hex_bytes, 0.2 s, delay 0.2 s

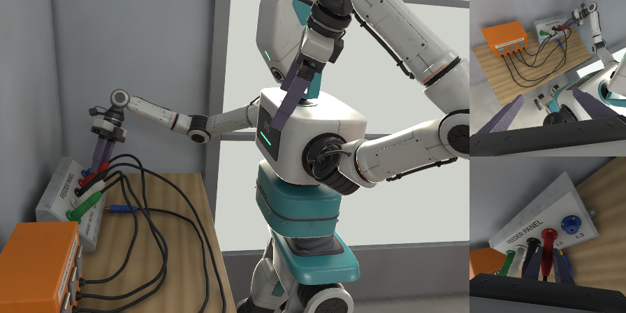R -418 606 1276, -19 86 -48, 38 51 77, 26. L 113 200 794, -26 90 35, 19 -30 93, 128. Base. Camera 751, 3 38 93, 100 -8 0

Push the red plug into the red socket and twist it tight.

7FD8108039F97FFA9FFF2800800800800800800000800800800
